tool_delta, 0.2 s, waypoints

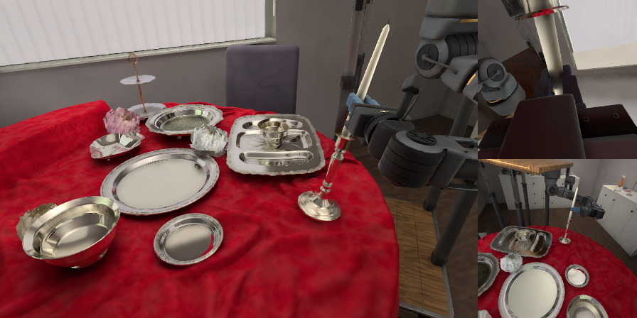R 248 217 588, 1 -6 100, -99 -17 0, 18. Camera 535, -3 51 86, 100 5 0

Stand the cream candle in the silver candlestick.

R505500500501500500482
